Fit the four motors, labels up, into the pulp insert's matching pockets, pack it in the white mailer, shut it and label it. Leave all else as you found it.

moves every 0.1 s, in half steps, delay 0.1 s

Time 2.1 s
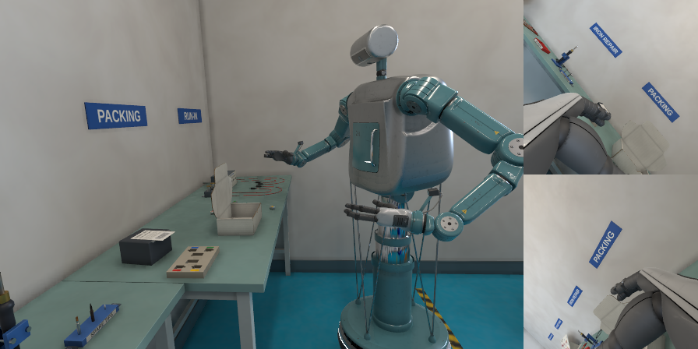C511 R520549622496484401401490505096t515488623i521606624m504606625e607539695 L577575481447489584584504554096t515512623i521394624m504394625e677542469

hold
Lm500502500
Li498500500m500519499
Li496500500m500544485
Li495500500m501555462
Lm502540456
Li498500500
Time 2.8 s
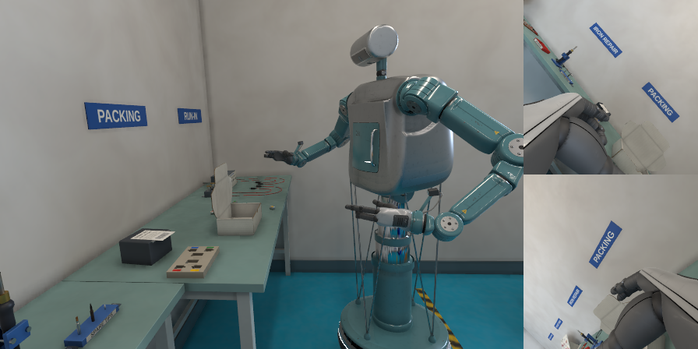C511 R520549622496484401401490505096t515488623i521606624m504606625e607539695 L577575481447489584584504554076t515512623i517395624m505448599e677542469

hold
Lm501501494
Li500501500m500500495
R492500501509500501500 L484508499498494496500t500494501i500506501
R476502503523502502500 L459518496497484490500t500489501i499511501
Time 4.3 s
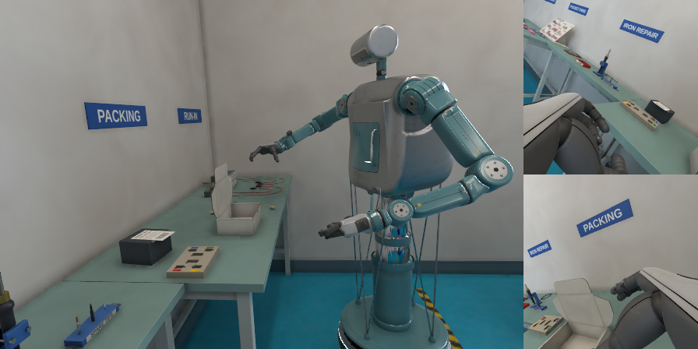C511 R502553617491548413401484502096t515488623i521606624m504606625e585516701 L546594480425536555559501581023t516480607i517428607m506456574e666557478

R493500520520502502500 L485514511486502485500t501500500
R493500520518502503500 L486514512486502485500t501498499i501504499m500500499
R493500520518502503500 L488510514488504486500t500499500i500501500m501500500
R495500518516502501500 L492508514491506489500t500497499i501503499m500500499
R497500518514502500500 L494508513491506491500t500500501i500498501m500500501
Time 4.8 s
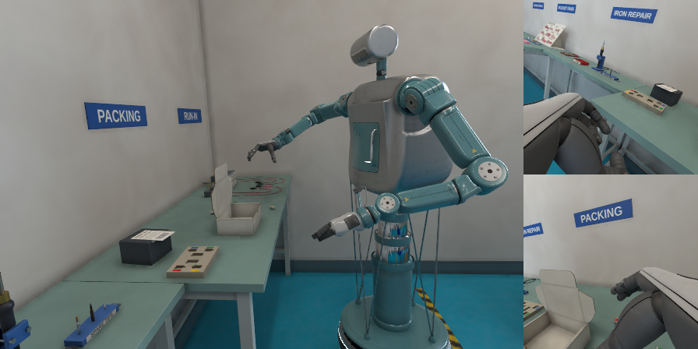C511 R500554623487563424402481501096t515488623i521606624m504606625e582504702 L542598483433554550562504578018t517477606i517431607m506456574e660556474

R496500517514502500500 L494508513490506490500
R496500517514502500500 L492506514490506490500e482490477
R495500521519502501500 L495508518489508488500
R495500528528504502500 L493512527483514483500
R495500535534504504500 L492512536479520481500
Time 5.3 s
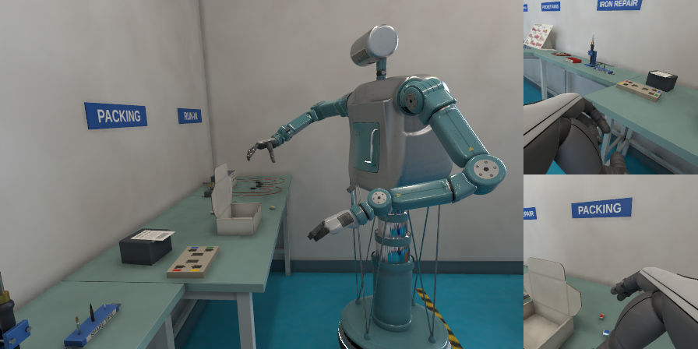C511 R498554630484575436402480500096t515488623i521606624m504606625e583501703 L541601488443567548569506573019t517477607i517429608m506456575e654554468

R493500541538504505500 L495510538479526481500
R493500541538506505500 L498508538479528481500
R494500540535506505500 L501506537480528483500
R494502540535506505500 L502504538481530485500
R493502541537508506500 L505502538483532486500
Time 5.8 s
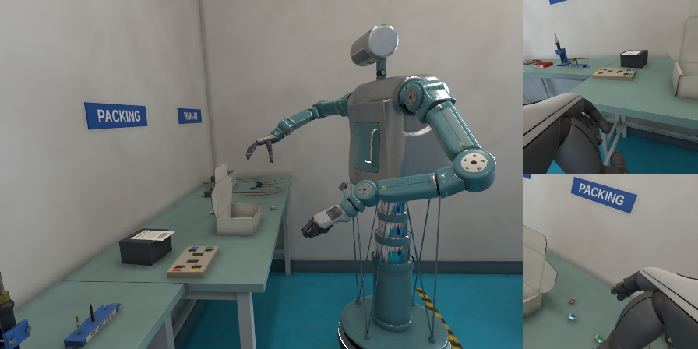C511 R497555642478591465403476497096t515488623i521606624m504606625e585499704 L542604499467583545585506552019t517477607i517429608m506456575e643548459

R491502540537508506500 L506498536482532487500
R492502539535508505500 L506498536484534489500
R494502540535508505500 L508496537484534491500
R494502540535508505500 L509494536486534492500
R492504539535508505500 L509492533487536494500
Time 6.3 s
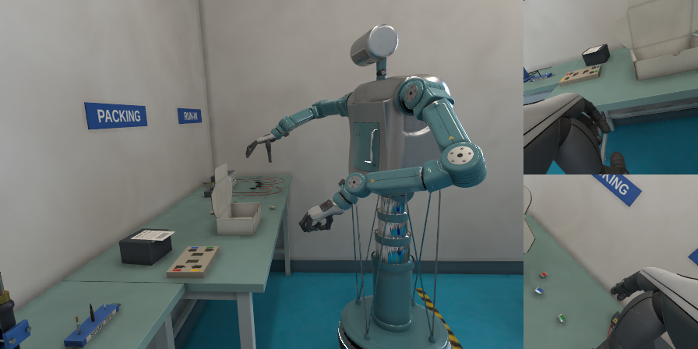C511 R495556653473596496404473496096t515488623i521606624m504606625e585499704 L544604507486591539597504526019t517477607i517429608m506456575e635544456

R491504538537508506500 L509492529486536495500
R488506538537510506500 L511492530488536496500
R489506536535510505500 L513492531490536498500
R490506528527508504500e482506495 L511490530488536499500
R494502515513504502500e490498498 L510488527487536501500
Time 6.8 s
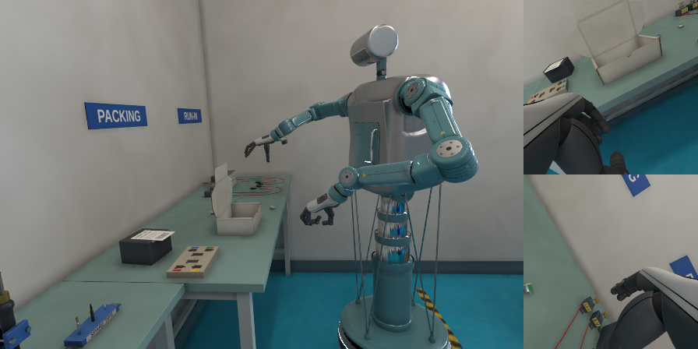C511 R492557664469591529405470494096t515488623i521606624m504606625e581501702 L548602515501596529600501492019t517477607i517429608m506456575e627540453

L512488525489536502500
L513488524490536500500
L513486524490538503500
L511486522490538503500
L512488521492536504500e475480494
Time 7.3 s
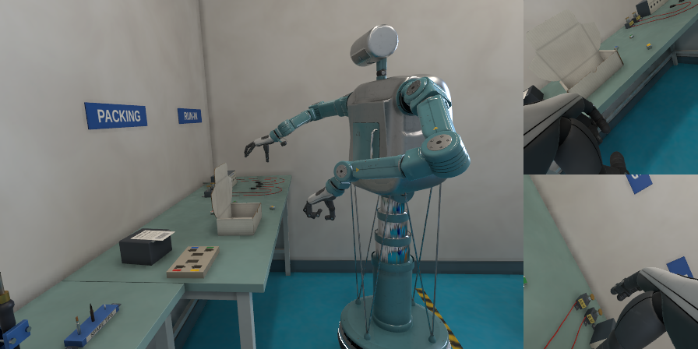C511 R492557665469589532405469494096t515488623i521606624m504606625e580501702 L552598522507598516590501456019t517477607i517429608m506456575e620535452

L513488519492536504500
L512486518491536506500
L512486518493538507500
L510486517493538507500
L510486517494536508500
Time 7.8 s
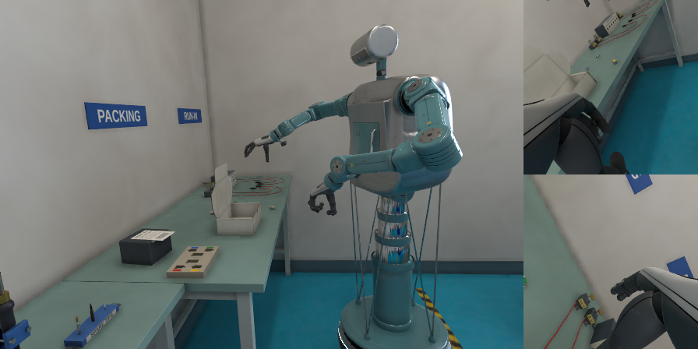C511 R492557665469589532405469494096t515488623i521606624m504606625e580501702 L555595526505600507569501428019t517477607i517429608m506456575e614531451

L511486515494536508500
L511486515493536510500
L510486514495536511500
L511486512496536509500
L511486512496536509500
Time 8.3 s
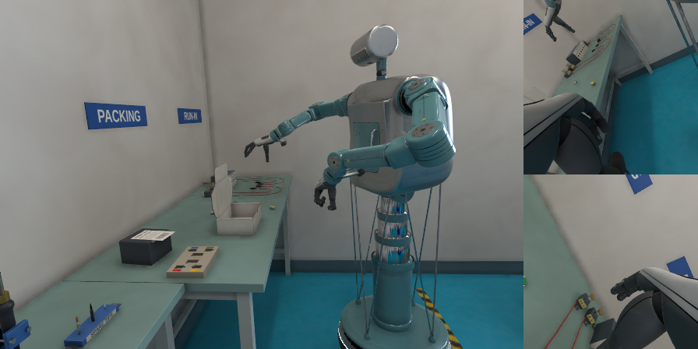C511 R492557665469589532405469494096t515488623i521606624m504606625e580501702 L557591530497600502544503410019t517477607i517429608m506456575e611529451

L509486511496536512500
L509484511496536512500
L509484511496536512500
L509486511496536512500
L508486510498536513500
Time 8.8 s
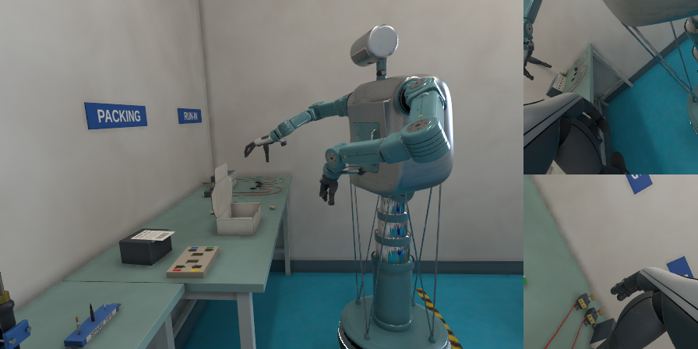C511 R492557665469589532405469494096t515488623i521606624m504606625e580501702 L560587533487599501512502401019t517477607i517429608m506456575e607526451

L508486510498536513500
L508486510498536513500
L507490507498530510500
L505494503
L502498501
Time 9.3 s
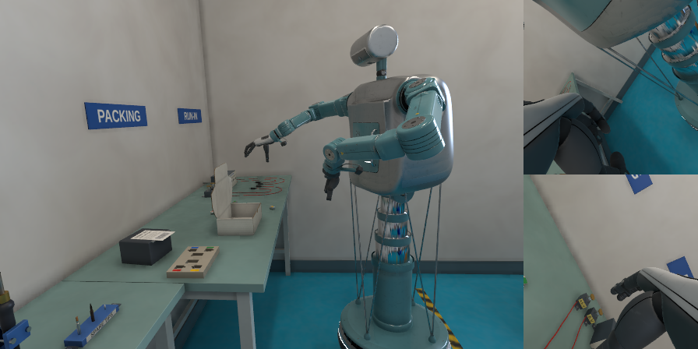C511 R492557665469589532405469494096t515488623i521606624m504606625e580501702 L561584535476597504482500402019t517477607i517429608m506456575e605524452

hold
hold
B501500498
B505498489
B511496476
B517493464
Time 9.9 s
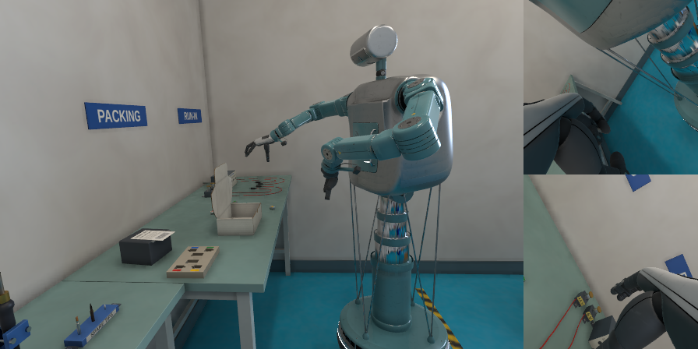C511 R493557671470589534405469498096t515488623i521606624m504606625e582501704 L558584538477597505478500402019t517477607i517429608m506456575e598524453

B522491453
B526489443
B529488435
B531487430
B532486428
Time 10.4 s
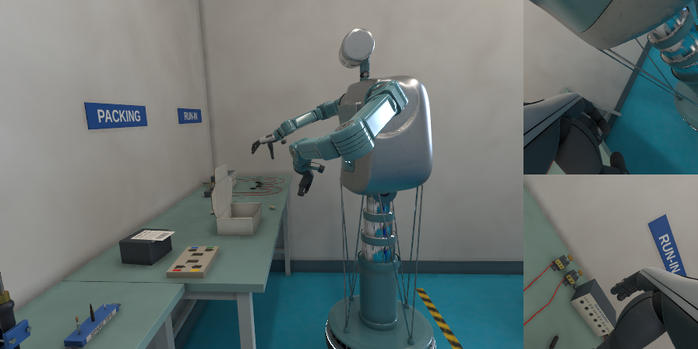C511 R502557704478589539407469519096t515488623i521606624m504606625e596501716 L535584560479597510457500410019t517477607i517429608m506456575e555524469

B532486427
B531486429
B530487433
B527489440
L500500500502500501500 B523491449
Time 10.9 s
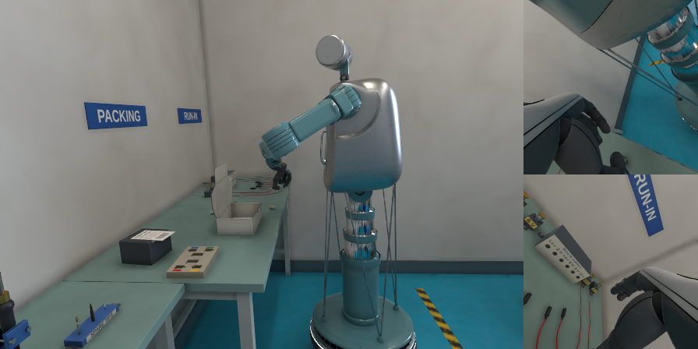C511 R522557740490589543415469543096t515488623i521606624m504606625e617501726 L516584592482597515435500424019t517477607i517429608m506456575e512524498

B518493459
B513495471
B508497483
hold
hold
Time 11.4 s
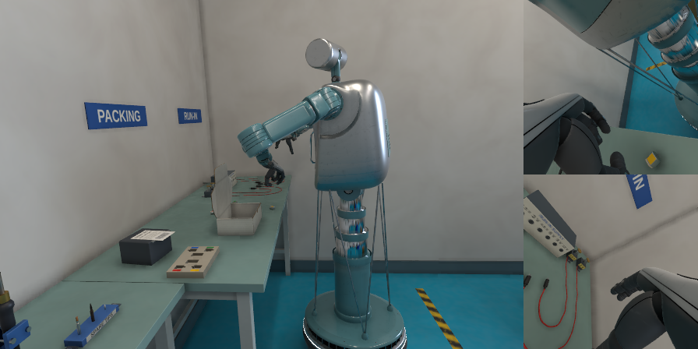C511 R532557751494589544420469551096t515488623i521606624m504606625e625501729 L511584605483597518427500431019t517477607i517429608m506456575e498524512

hold
hold
hold
L501530498
L501558498
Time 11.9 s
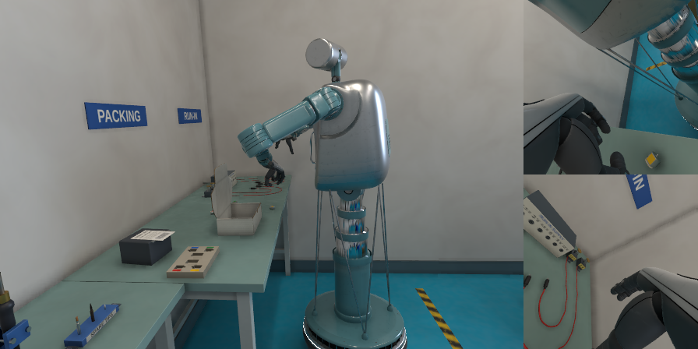C511 R532557751494589544420469551096t515488623i521606624m504606625e625501728 L512586604483597518428500431019t517477607i517429608m506456575e498525511

L498570499500498500500
L497564500
L500542500
hold
hold
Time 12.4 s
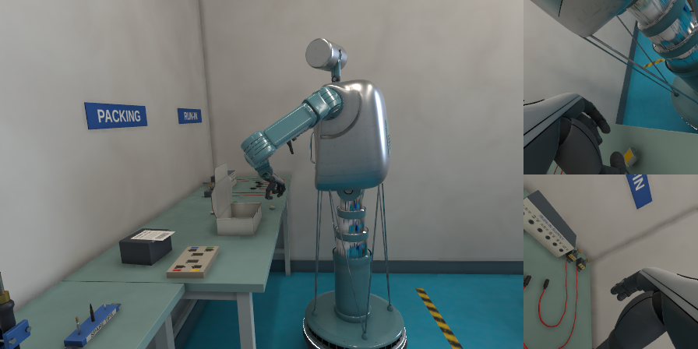C511 R532557751494589544420469551096t515488623i521606624m504606625e625501728 L512599604483597518428500431019t517477607i517429608m506456575e500531513

hold
L493520507
L487542515500502500500
L487552518
L489550516500502500500
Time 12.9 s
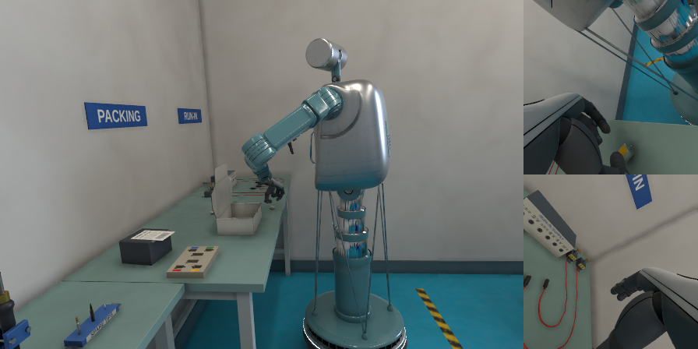C511 R532557751494589544420469551096t515488623i521606624m504606625e625501728 L510606607483597518427500431019t517477607i517429608m506456575e501535517

L490546510
L493538507
L497522505
L499508502
L498506499i499499501
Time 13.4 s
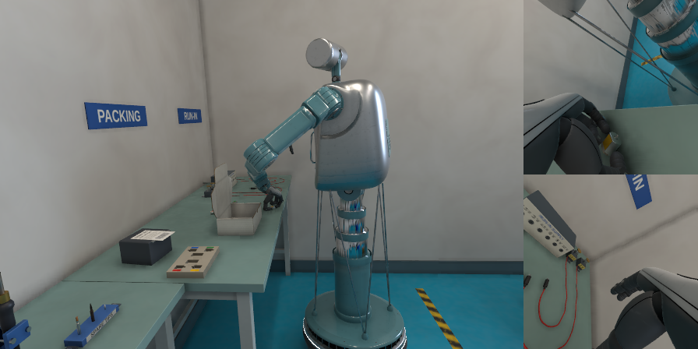C511 R532557751494589544420469551096t515488623i521606624m504606625e625501728 L508613609484597518427500432019t517477606i518431607m506456575e502538521

hold
Lt500497500i499501501
L498502499t500495500i500504501
L498500499
Li501504501
L498500499t501498500i501504501
Li501504500
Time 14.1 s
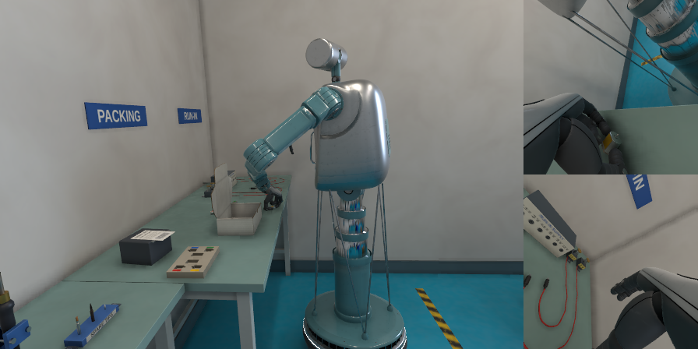C511 R532557751494589544420469551096t515488623i521606624m504606625e625501728 L508613609484597518427500432012t517472606i518434607m506456575e501538521

Lt500498500i500505500
Lt500497500i500505500
Lt500497500i500502501
Lt500500499i500501499m500500499
Lt500498498i500503498m500500497
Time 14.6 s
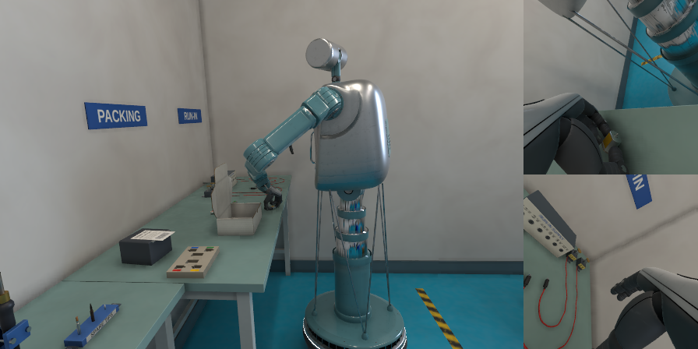C511 R532557751494589544420469551096t515488623i521606624m504606625e625501728 L508613609484597518427500432008t517470607i518438608m506457575e501538521

Lt501496497i501505497
Lt501496498i501504498m500500497
Li501505499m500500497
Lt499499500i500503500m500500497
L500494500m500500497
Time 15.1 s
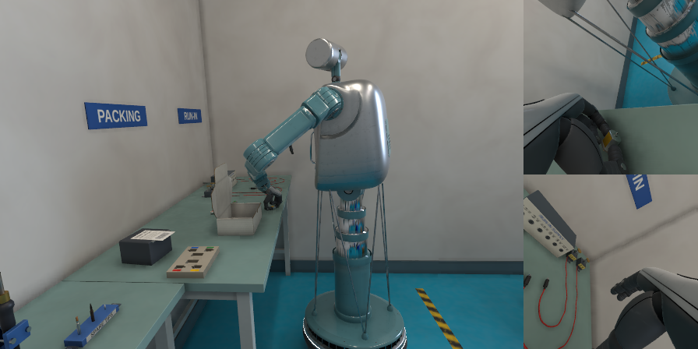C511 R532557751494589544420469551096t515488623i521606624m504606625e625501728 L508613609484597518427500432006t518468606i518439607m506456570e501538521

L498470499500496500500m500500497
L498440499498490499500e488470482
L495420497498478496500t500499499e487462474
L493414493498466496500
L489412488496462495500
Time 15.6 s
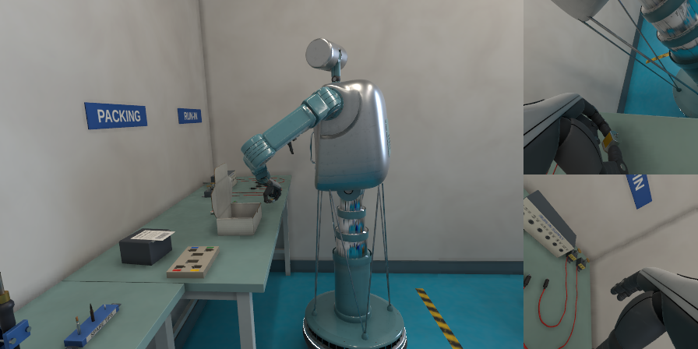C511 R532557751494589544420469551096t515488623i521606624m504606625e625501728 L507600608483597515436500423007t518469606i518438608m506456567e499531515

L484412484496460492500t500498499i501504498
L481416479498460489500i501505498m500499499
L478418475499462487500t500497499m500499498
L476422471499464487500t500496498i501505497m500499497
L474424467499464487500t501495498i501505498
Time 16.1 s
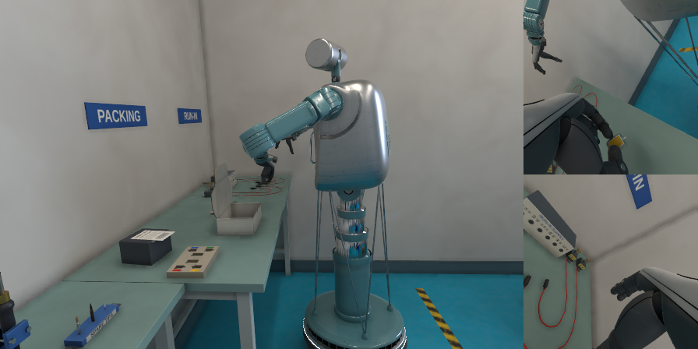C511 R532557751494589544420469551096t515488623i521606624m504606625e625501728 L503577602487599507467503406003t518467606i519442606m506455565e500521505

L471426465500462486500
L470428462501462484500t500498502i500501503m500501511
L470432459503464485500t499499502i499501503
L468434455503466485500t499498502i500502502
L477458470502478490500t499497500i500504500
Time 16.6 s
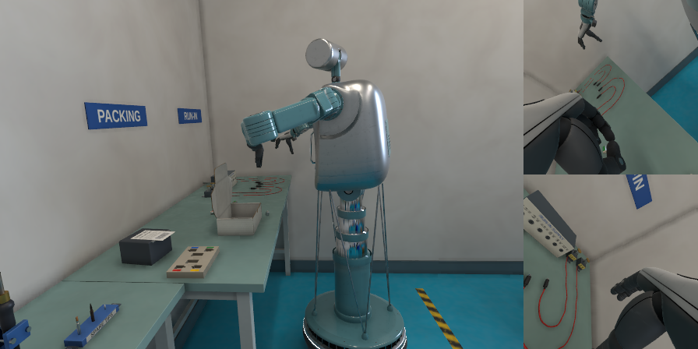C511 R532557751494589544420469551096t515488623i521606624m504606625e625501728 L495557592498600506501506400000t518463606i519446608m506457573e506510493

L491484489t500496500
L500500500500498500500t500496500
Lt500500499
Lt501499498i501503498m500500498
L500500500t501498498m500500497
